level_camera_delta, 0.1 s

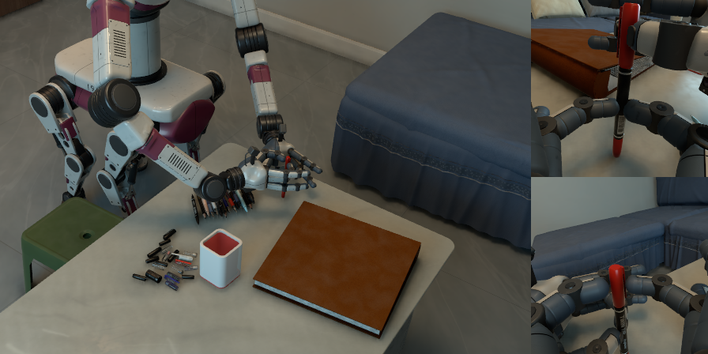R 135 1110 1513, 88 -4 48, 48 7 -88, 13, tips 0 -18 129, 23 78 145, 0 13 131, -23 78 145. L 131 1171 1516, 19 7 -98, -98 0 -19, 3, tips 0 13 129, 23 -89 140, 0 -8 132, -23 -77 145. Camera 1240, 4 61 79, 100 -6 0

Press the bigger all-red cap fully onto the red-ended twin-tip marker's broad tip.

R500500500500500500515t500495500i500514492m500509499r500517491 L500501500500500500497t500492495i500499499m500512493r500500500
